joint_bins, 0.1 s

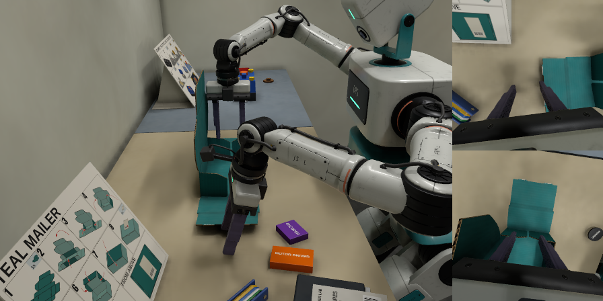R joints 124 23 -119 87 -58 79 -37, 491 -116 884, 1 0 -100, -100 0 -1, 62. L joints 93 70 -86 110 88 -81 47, 480 324 824, 26 -9 -96, 9 -99 12, 64. Torso joints 206. Base. Camera 424 1029 1358, 7 -91 -42, -100 -5 -5

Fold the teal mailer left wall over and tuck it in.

128 128 128 128 128 128 128 124 132 114 123 99 151 117 106 130 128 128 128 128
